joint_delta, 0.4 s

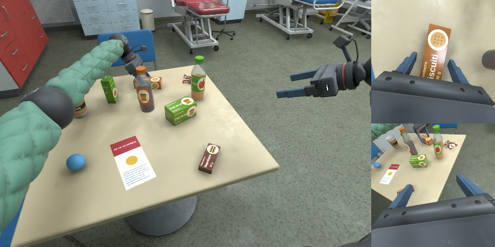R joints -8 46 43 139 -95 82 -8, 524 -476 239, 72 46 -53, 54 -84 0, 110. L joints 79 -2 -67 27 -87 87 -84, 1036 -97 40, -17 -45 -88, -94 35 1, 78. Torso joints 534. Camera 140 -31 548, 70 -22 -68, -30 -95 0

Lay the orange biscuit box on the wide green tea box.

R500500501501500500500500 L491493497495497488498500
